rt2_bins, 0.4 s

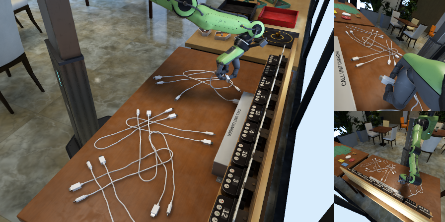R 380 -579 935, -12 -22 -97, -95 32 4, 1, tips 18 34 106, 19 56 107, 7 45 63, -10 43 55. Base. Camera -301 -1203 1536, 41 64 -65, 85 -53 1

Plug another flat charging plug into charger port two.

0 128 129 128 128 128 128 254 128 128 128 128 128 128 128 128 128 128 128 128 142 128 125
